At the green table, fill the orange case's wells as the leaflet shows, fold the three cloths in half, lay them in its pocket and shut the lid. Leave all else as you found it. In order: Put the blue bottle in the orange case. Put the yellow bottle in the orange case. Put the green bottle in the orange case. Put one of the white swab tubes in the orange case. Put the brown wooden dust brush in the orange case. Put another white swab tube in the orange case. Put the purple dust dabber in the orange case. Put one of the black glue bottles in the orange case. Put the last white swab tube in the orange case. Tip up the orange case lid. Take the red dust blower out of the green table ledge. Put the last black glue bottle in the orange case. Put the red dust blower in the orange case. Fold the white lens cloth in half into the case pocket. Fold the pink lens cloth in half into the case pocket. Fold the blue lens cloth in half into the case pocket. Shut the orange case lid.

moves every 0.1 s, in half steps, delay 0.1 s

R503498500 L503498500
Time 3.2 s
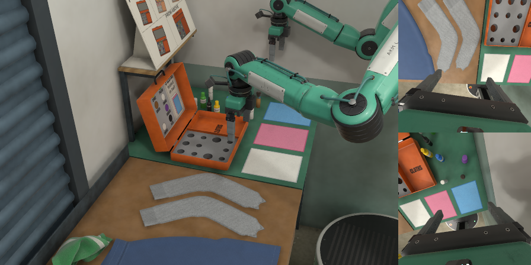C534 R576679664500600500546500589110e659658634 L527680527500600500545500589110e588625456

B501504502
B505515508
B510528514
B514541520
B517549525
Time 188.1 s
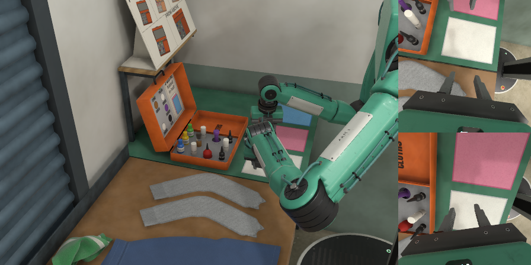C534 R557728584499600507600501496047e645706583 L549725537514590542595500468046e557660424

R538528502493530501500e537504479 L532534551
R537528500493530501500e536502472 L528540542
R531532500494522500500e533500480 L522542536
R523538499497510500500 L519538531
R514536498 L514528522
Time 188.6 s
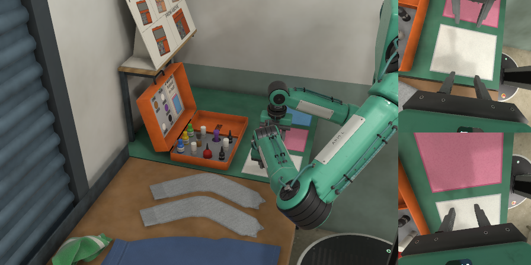C534 R567736584500600501595500469047e656707578 L557736550515588544595500468046e558670435

R510526499500502500500 L510520515
R507512499 L506510508
hold
hold
L500498500
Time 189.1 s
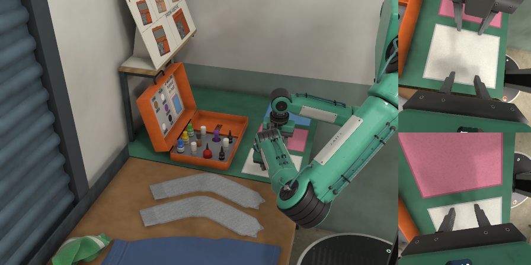C534 R569742584500600500595500467047e660707578 L559741553515588544595500468046e559673439

hold
hold
L503498503
L501498504
hold
hold
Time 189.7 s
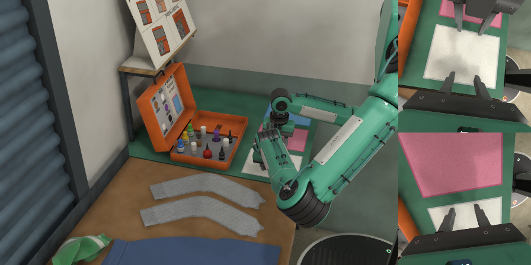C534 R569742584500600500595500467047e660707578 L558741554515588544595500468046e558673439

hold
R500504500 L501502502
R500512500498498501500 L496510501502500499500
R499516498 L491518502
R500518500 L494520502
R502516499 L498518501
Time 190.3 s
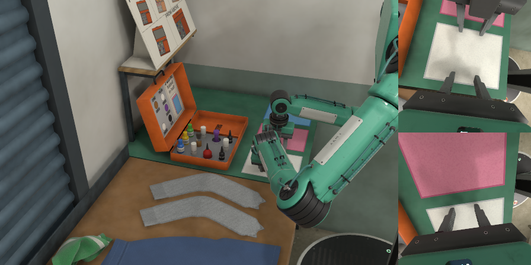C534 R568744584500600500595500468047e660707578 L557743554515588545595500468046e559674439

R503510500 L501510502
R503508500 L503508500
L503506500500500500497
R503506500 L503506500500500500490
R503504500 L503504500
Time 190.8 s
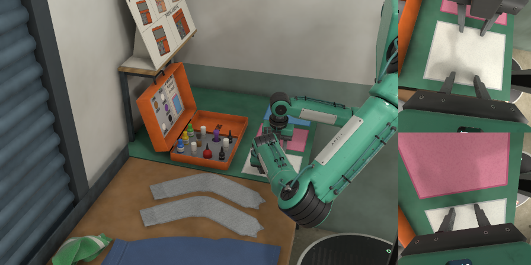C534 R568746583500600500595500468046e660707578 L557745554515588545595500468044e559674440

L503504500497500500508
hold
R503502500
L500502500500500500500
R503504500
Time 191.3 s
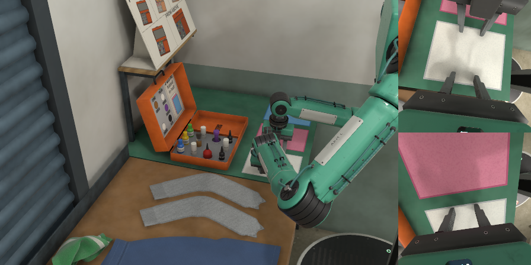C534 R568746583500600500595500468047e660707578 L557745554515588545595500468045e559674440

hold
L500504500
hold
hold
R503504500500500500494 L500504500498500501496
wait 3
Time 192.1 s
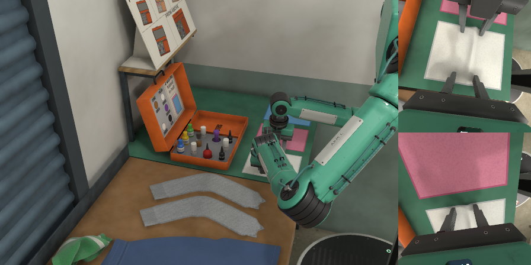C534 R568746583499600500595500468041e660707578 L557745554515588545595500468041e559674440

R503502500500500500494 L503502500500500500493
hold
R503504500
L503504500
R503504500500500500494 L503504500499500498495
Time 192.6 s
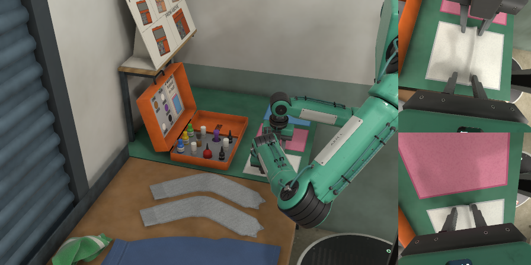C534 R568746583499600500595500468036e660707578 L557745554515588545595500468035e559674440

hold
hold
L503504500498500501500
R503504500500500500494 L503504500498500501495
hold
